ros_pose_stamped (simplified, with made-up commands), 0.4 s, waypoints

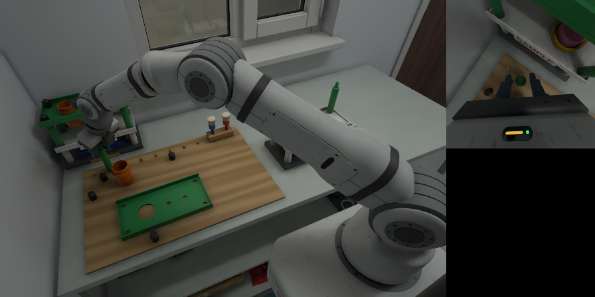R 654 525 103, 31 25 -92, 63 -77 0, 38. Base. Camera -70 375 674, 68 -25 -69, -38 -92 -5
pose: {position: {x: 0.6538, y: 0.5254, z: 0.1033}, orientation: {x: -0.921, y: -0.330, z: -0.194, w: 0.067}}
gripper: {position: 0.0379}
base: {forward: 0.0000, left: 0.0000, turn_left: 0.000}

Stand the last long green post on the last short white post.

pose: {position: {x: 0.6539, y: 0.5254, z: 0.0930}, orientation: {x: -0.921, y: -0.330, z: -0.194, w: 0.068}}
base: {forward: -0.0001, left: 0.0000, turn_left: 0.000}
